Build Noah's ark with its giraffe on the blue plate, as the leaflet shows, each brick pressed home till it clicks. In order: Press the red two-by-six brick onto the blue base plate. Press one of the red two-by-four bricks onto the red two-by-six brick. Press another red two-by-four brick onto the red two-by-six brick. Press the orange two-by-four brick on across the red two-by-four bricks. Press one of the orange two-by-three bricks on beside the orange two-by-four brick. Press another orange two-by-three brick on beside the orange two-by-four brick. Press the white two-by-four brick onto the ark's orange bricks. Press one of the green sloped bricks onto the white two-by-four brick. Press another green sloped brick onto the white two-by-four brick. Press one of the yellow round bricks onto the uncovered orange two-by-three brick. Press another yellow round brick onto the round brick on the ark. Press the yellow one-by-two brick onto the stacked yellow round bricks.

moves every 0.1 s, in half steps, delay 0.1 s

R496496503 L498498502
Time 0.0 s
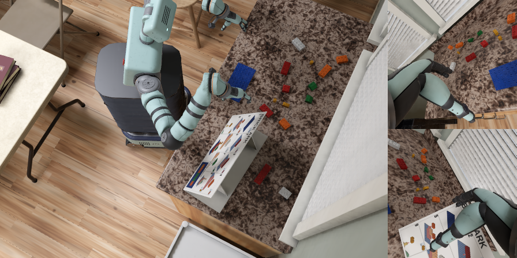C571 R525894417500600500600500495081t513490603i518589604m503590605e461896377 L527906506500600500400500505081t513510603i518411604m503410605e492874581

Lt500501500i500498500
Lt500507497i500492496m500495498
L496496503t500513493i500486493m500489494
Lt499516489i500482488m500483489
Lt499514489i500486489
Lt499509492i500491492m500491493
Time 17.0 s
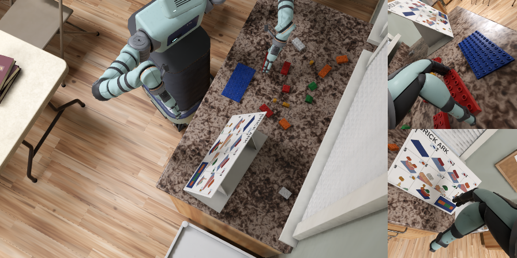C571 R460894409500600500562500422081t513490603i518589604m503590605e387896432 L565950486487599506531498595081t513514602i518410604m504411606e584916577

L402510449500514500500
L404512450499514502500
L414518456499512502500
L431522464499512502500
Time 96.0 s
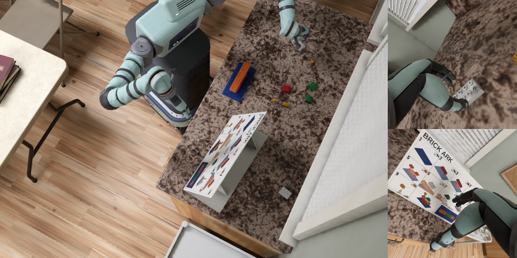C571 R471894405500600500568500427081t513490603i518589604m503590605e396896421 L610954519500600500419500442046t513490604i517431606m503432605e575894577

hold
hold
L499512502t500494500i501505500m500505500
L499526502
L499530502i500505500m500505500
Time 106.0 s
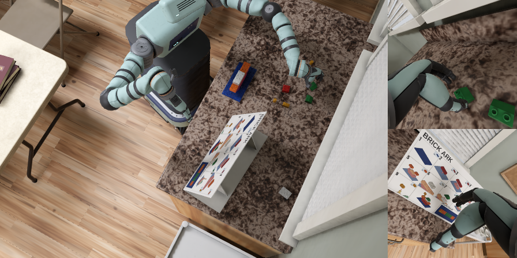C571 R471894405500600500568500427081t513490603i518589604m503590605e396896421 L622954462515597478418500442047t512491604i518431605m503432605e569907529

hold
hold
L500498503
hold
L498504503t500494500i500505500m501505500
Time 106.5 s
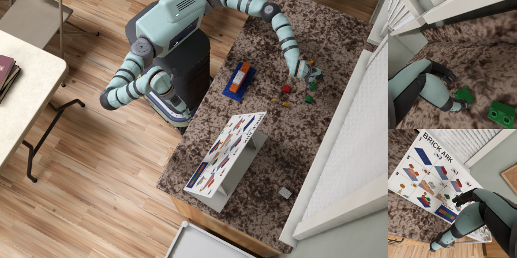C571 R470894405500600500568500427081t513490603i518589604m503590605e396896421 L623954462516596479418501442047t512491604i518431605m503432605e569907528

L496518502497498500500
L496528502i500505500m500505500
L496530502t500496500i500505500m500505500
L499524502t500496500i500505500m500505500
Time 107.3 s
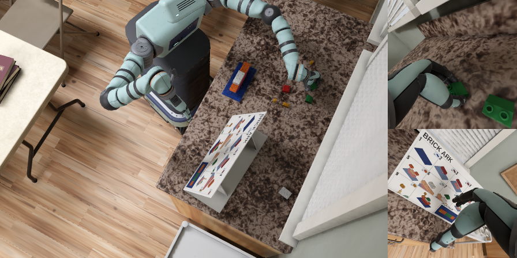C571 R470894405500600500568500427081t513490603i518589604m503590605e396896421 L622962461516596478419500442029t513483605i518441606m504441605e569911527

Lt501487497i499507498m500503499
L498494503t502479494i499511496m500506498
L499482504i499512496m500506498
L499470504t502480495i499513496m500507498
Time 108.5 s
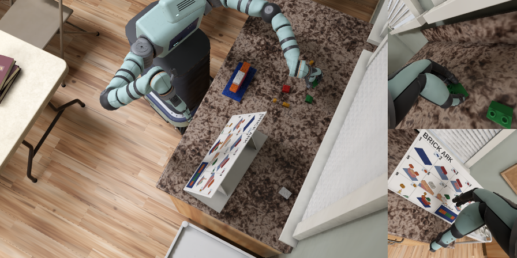C571 R471894405500600500568500427081t513490603i518589604m503590605e396896421 L622954461516596478419500442024t513480604i518445605m504441605e569907528

hold
hold
L498498503
L497498505
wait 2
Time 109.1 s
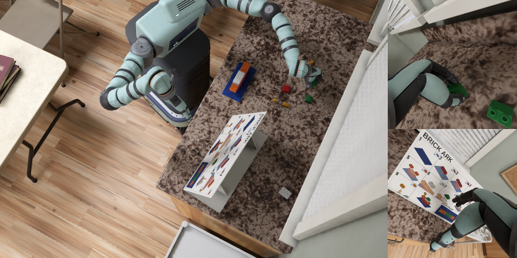C571 R470894405500600500568500427081t513490603i518589604m503590605e396896421 L622954461516596478419500442024t513480604i518445605m504441605e569907528

hold
L478494504500510500500
L453492504500520497500
L429486506498528496500t499487497m500508498
L412482506498534496500t499485496i499507497m500508497
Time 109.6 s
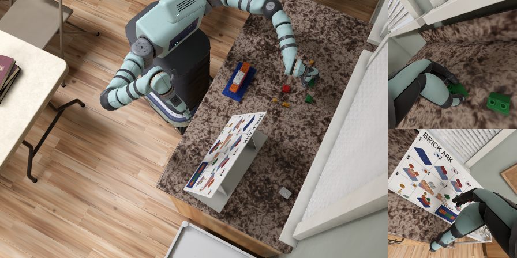C571 R471894405500600500568500427081t513490603i518589604m503590605e396896421 L617953461515596477415501448024t513480604i518445605m504441605e571905532

L402480507500536497500t499483495i499509497m500509497
L399478504500536497500t500482495
L399476504498536496500
L399474504497538498500t501482495
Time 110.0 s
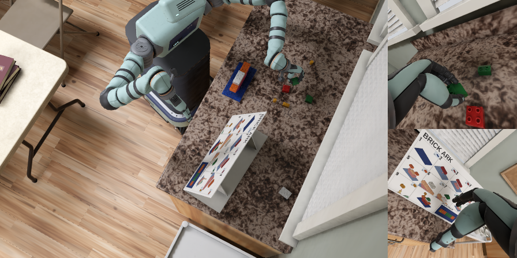C571 R470894405500600500568500427081t513490603i518589604m503590605e396896421 L596949462512595472404504472024t512479604i518445605m503441605e573898542

L401474505498538499500
L401472505498536499500
L401472505497536498500
L399472504497536498500
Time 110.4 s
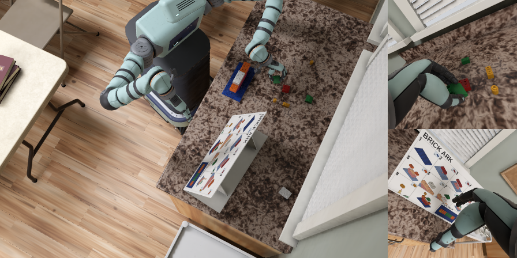C571 R470894405500600500568500427081t513490603i518589604m503590605e396896421 L574944463506594467400506500024t512479604i518445605m503441605e573893547

L399474504496536499500e490480497
L402472504496538499500
L402474504496538499500
L403478505496536499500
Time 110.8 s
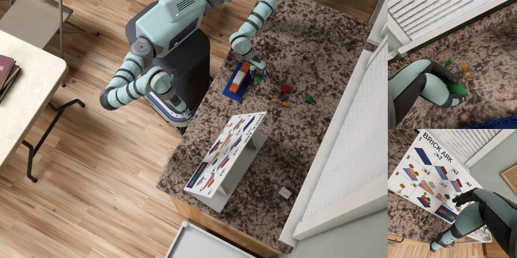C571 R470894405500600500568500427081t513490603i518589604m503590605e396896421 L552939463498593463404509527024t512479604i518445605m503441605e571888547

L414488503497534500500
L432498503497530500500
L458510504497518500500
L483518503499508502500
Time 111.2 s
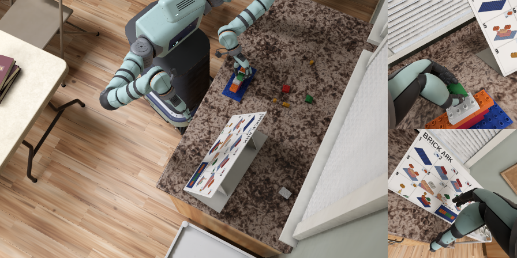C571 R470894405500600500568500427081t513490603i518589604m503590605e396896421 L535936463491592462413511548024t512479604i518445605m503441605e569887545

L496512502
L498502503500500500500
hold
L500496503
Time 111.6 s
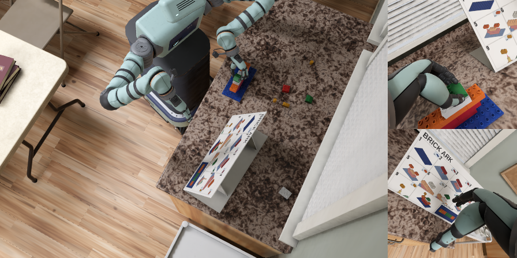C571 R471894405500600500568500427081t513490603i518589604m503590605e396896421 L531939463488592462416511553024t512479604i518445605m503441605e569889543

Lm501510496
L502498501500498500500
L501500498503496500500
L500502500
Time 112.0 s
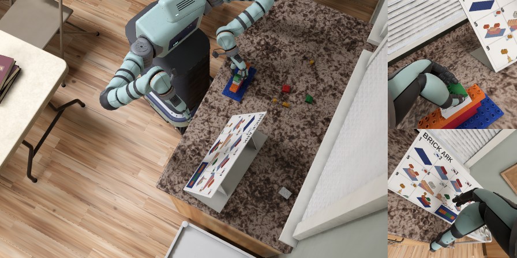C571 R470894405500600500568500427081t513490603i518589604m503590605e396896421 L531939463489592462416511552024t512479604i518445605m503441605e569888543

L499504502
L499504504
L499504504
hold
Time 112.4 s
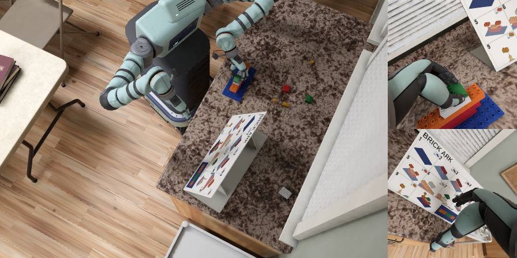C571 R470894405500600500568500427081t513490603i518589604m503590605e396896421 L531940463489592463415511552024t512479604i518445605m503441605e569889542

hold
L500506503t501479494i499512496m500511496
L500510503t502475491i499515495m500513495
L500512503t502474491
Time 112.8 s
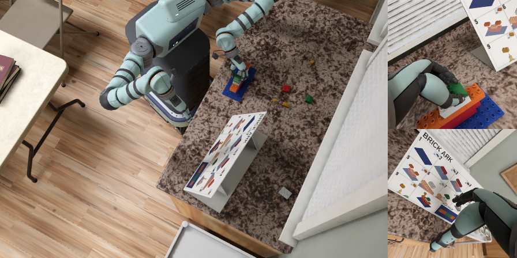C571 R470894405500600500568500427081t513490603i518589604m503590605e396896421 L531941463489592463415511552024t513479604i518445605m503441605e569889542

L500512503m501513495
L500514503t501475491
L500516503
hold
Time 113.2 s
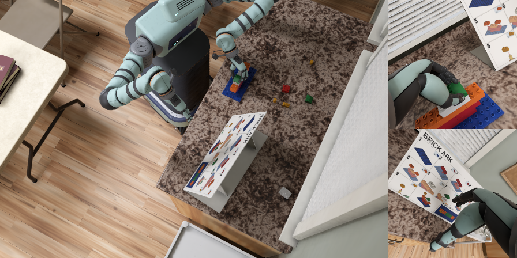C571 R470894405500600500568500427081t513490603i518589604m503590605e396896421 L531941463490592462415511552023t513479604i518444605m503441605e569889541

Lt503474490i499517493m500511496
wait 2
L502506501t501487497i500509498m501506499
L502498501t500501500i500501500m501500500
L500496503t500501500i500499500m500499500
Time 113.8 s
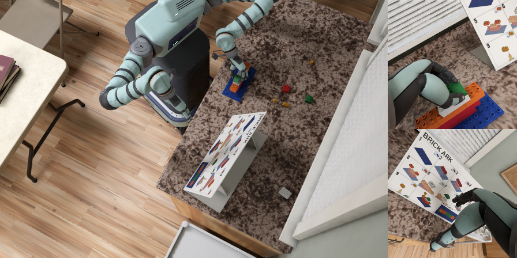C571 R470894405500600500568500427081t513490603i518589604m503590605e397896421 L531942463490592463415511552024t513478604i518444605m503440605e569890541

L499496502t500501500i500498500m500499500
Lt500501500i500497500m500498500
L499492504t500502500i500496500m500498500
L499474504t500509500i500489500m500491499
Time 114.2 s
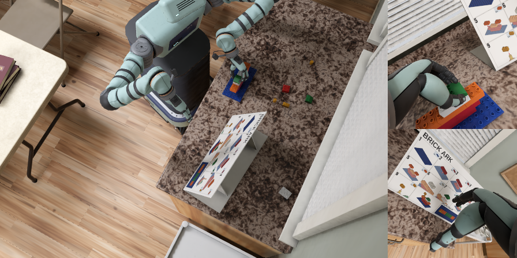C571 R471894405500600500568500427081t513490603i518589604m503590605e396896421 L531941463489592463415511552027t513481604i518443605m503439605e569889541

L502456501500502500500i500489501m500492500
L513454499504510498500i500493500m500496500
L528462495508518496500
L550480492512526494500
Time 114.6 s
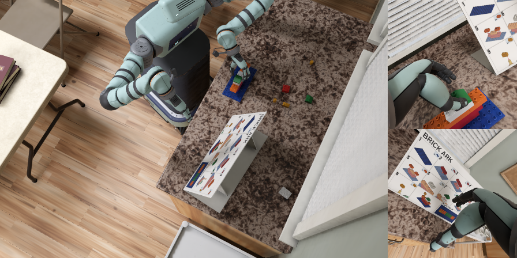C571 R470894405500600500568500427081t513490603i518589604m503590605e396896421 L532934463489593465417510555045t513489604i518432605m503431605e569886545

L565496488513532492500
L574506486511534491500
L576514486513534489500
L578520484511534488500
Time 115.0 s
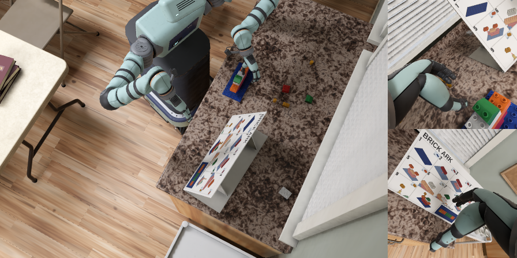C571 R471894405500600500568500427081t513490603i518589604m503590605e396896421 L545933460487596477432508573046t513490604i518432605m503431605e574894551

L578522484511532488500
L579524485510534485500
L579526485509534484500
L578526484508534486500
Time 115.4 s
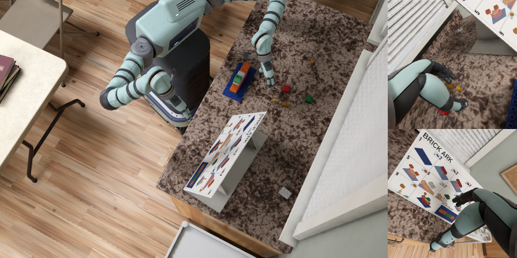C571 R470894405500600500568500427081t513490603i518589604m503590605e396896421 L563938456491599489454506589046t513490604i518432605m503431605e578902553

L578526484508534486500
L579528485507534483500
L579526485506534482500
L576526486503534482500
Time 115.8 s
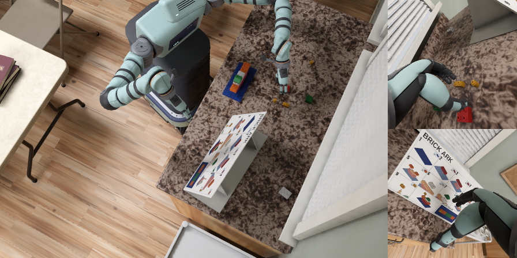C571 R471894405500600500568500427081t513490603i518589604m503590605e396896421 L581944452500600496479504598046t513490604i518431605m503431605e579910550

L576526486503534482500
L578522487501534481500
L576520486501534481500
L571516487499534480500
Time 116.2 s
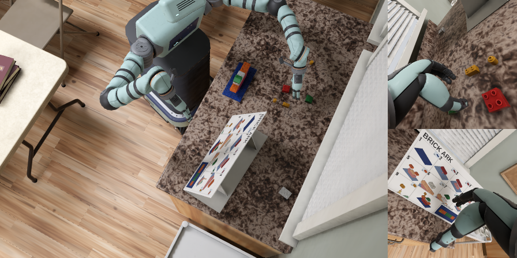C571 R471894405500600500568500427081t513490603i518589604m503590605e396896421 L597950449510599497502502600046t513490604i518431605m503431605e577918542

L561512490498532482500
L545508492499528484500
L528504495499522487500
L512498501
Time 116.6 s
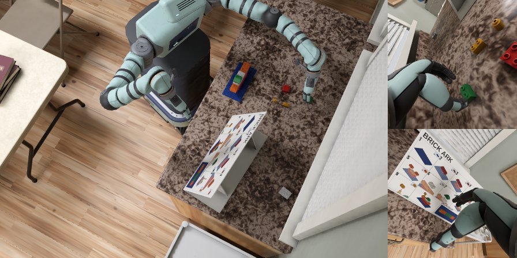C571 R471894405500600500568500427081t513490603i518589604m503590605e396896421 L614954445522597492529501596046t513490604i518432605m503431605e571921529

hold
L497494505500500497500
hold
hold
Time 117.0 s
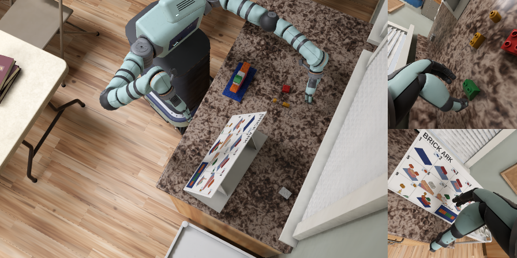C571 R470894405500600500568500427081t513490603i518589604m503590605e396896421 L616954445525596491534500594046t513490604i518431605m503431605e569920525

hold
hold
L494496505
hold
hold
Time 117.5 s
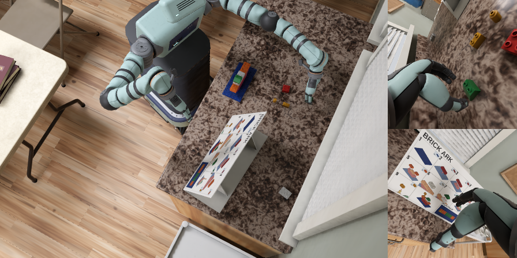C571 R470894405500600500568500427081t513490603i518589604m503590605e396896421 L616954445525596491534500594046t513490604i518432605m503431605e569920525

hold
L494512505t500497500i500503500m500503500
L492526504t500494500i500505500m500505500
L495530504i500505500m500505500
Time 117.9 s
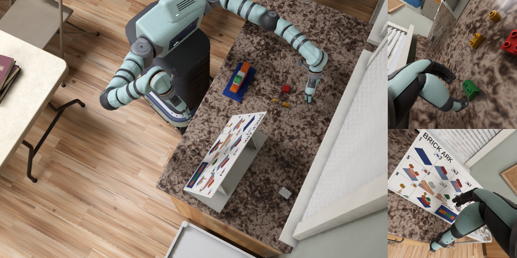C571 R470894405500600500568500427081t513490603i518589604m503590605e396896421 L616956445525596491534500594045t513489604i518432605m503432605e570921526

L497528505498502499500t499496500i500505500m500505500
L497520505t499497500i500504500m500505500
L497506505t500497500i500504500m500505500
L497500505t500497500i500504500m500505500
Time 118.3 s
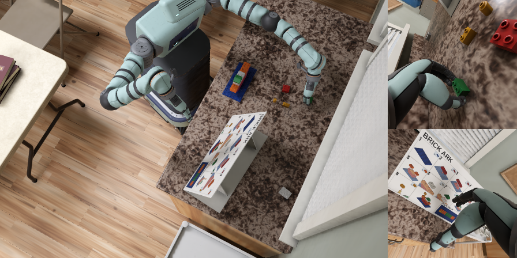C571 R471894405500600500568500427081t513490603i518589604m503590605e396896421 L616962445525596490535500594033t513484604i518438605m503438605e571925528

Lt500497500i500504500m500505500
L497498505t500500501i500499500m500501500
L497498505t501492499i499503499m500502499
L497488505t502484496i499508498m500504498
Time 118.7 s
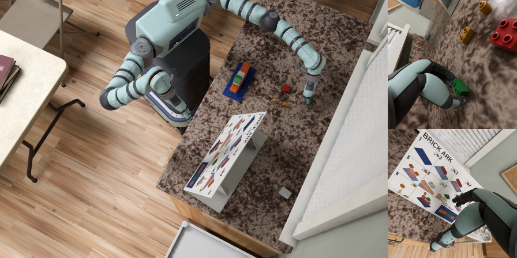C571 R470894405500600500568500427081t513490603i518589604m503590605e396896421 L615962445525596490535500594030t512483605i518441605m503442606e571925528

L497476505t502479494i499512497m501506497
L497464505t501482495m501507498
L497458505t501481495i500514497m501509498
L497468505
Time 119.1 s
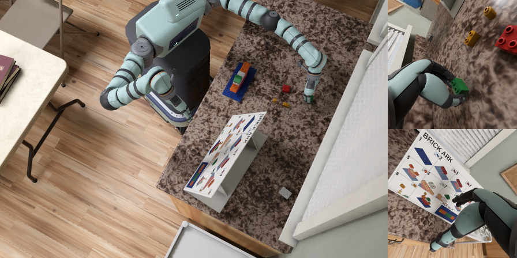C571 R471894405500600500568500427081t513490603i518589604m503590605e396896421 L615957445525596490535500594026t513480604i517441605m504441605e571923528

L497480505
hold
L498496503
hold
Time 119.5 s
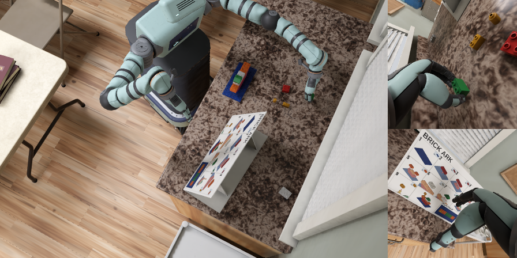C571 R470894405500600500568500427081t513490603i518589604m503590605e396896421 L615954445525596490535500594026t513481604i518442605m504442606e570920527

hold
L480494511500490500500
L461490517500478500500e537502568
L444486524500470500500e534486576
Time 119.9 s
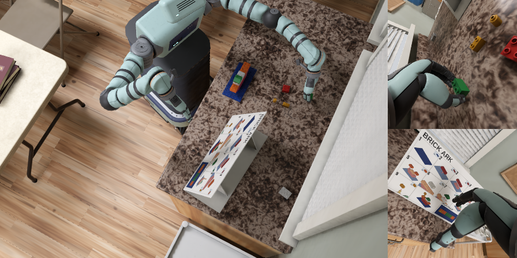C571 R470894405500600500568500427081t513490603i518589604m503590605e396896421 L613953445526596492529500596026t513481604i518442605m504442606e572921530

L429484528499466502500e525476572
L420482529497464500500
L418480530499462502500
L419476528499462502500
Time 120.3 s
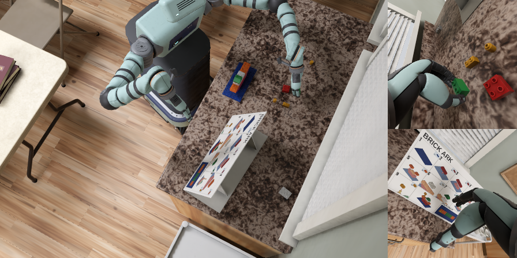C571 R470894405500600500568500427081t513490603i518589604m503590605e396896421 L597950451528596498503501600026t513481604i518442605m504442606e579916546

L420474529500462500500
L420472529500462500500
L420470529500462500500
L420470529500462500500
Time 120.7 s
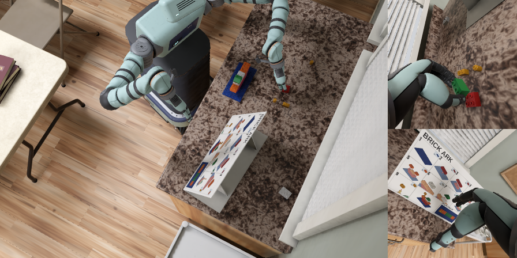C571 R471894405500600500568500427081t513490603i518589604m503590605e396896421 L580945457527596505474502597026t513481604i518442605m504442606e578907551

L421470528502462501500
L421470528502462501500
L421472528500462500500
L421472528500462500500
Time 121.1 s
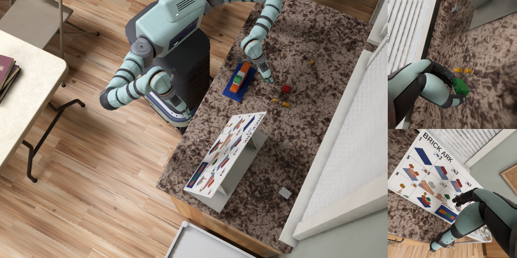C571 R470894405500600500568500427081t513490603i518589604m503590605e396896421 L565940463525596512451502587026t513481604i518442605m504442606e574896546

L421472528502462501500
L424474527503462500500
L431478525501462498500
L441484522500464500500
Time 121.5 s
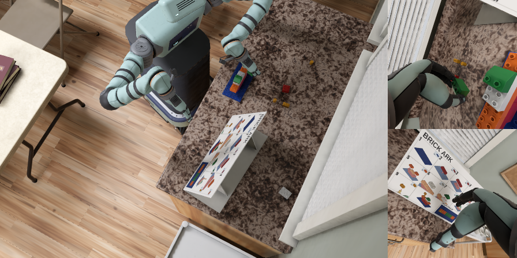C571 R470894405500600500568500427081t513490603i518589604m503590605e396896421 L546935469520596519426502567026t513481604i518442605m504442606e563881539

L453492518500466500500
L469506510500476500500
L482518502502490501500
L491522496
